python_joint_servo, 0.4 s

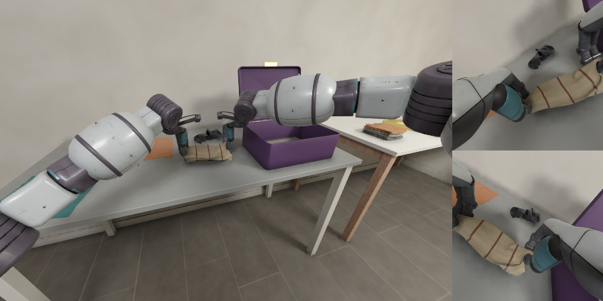R joints -32 137 65 89 74 -50 58, 941 -226 870, 5 7 -100, 100 -4 4, 0, tips 22 55 150, 30 71 154, 6 68 152. L joints 112 19 -60 82 42 -83 50, 946 -24 867, 4 -7 -100, -100 4 -4, 0, tips 22 -55 150, 31 -73 154, 6 -69 152. Torso joints 236. Base. Head -16 28. Camera 279 -25 1211, 85 -24 -47, -28 -96 0
right.servo_j([-0.550, 2.384, 1.128, 1.549, 1.299, -0.879, 1.017])
right.gripper.move(0.000)
right.move_thumb(0.022, 0.055, 0.150)
right.move_index(0.030, 0.071, 0.154)
right.move_middle(0.006, 0.068, 0.152)
left.servo_j([1.962, 0.337, -1.051, 1.435, 0.735, -1.447, 0.879])
left.gripper.move(0.000)
left.move_thumb(0.022, -0.055, 0.150)
left.move_index(0.031, -0.073, 0.154)
left.move_middle(0.006, -0.069, 0.152)
torso.move(0.236)
base.move(0.000, 0.000, 0.000)
head.move(-0.281, 0.485)

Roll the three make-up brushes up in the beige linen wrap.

right.servo_j([-0.538, 2.351, 1.110, 1.627, 1.257, -0.883, 1.074])
right.move_thumb(0.024, 0.071, 0.143)
right.move_index(0.029, 0.057, 0.148)
right.move_middle(0.006, 0.064, 0.151)
left.servo_j([1.936, 0.362, -1.048, 1.505, 0.727, -1.472, 0.909])
left.move_thumb(0.025, -0.071, 0.144)
left.move_index(0.030, -0.057, 0.148)
left.move_middle(0.006, -0.066, 0.151)
